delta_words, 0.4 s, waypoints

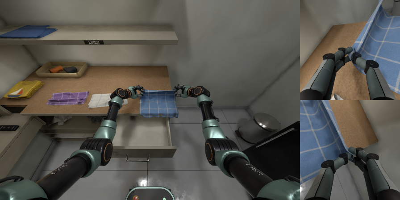R 191 587 622, -43 56 70, 35 -61 71, 0, tips 0 -2 145, 12 4 147, -12 2 147. L -59 587 621, 54 48 69, 45 53 -72, 0, tips 0 4 146, 12 -2 147, -12 -1 146. Base. Head 0 48. Camera 1486, 0 74 67, 100 0 0

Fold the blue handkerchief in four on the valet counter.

R up 5 near 20 tipaway 0t500523485i500480489m500479488 L up 5 near 20 tipaway 2 cw 2 tipleft 2t500472483i500519489m500520489 B500500500 E498500
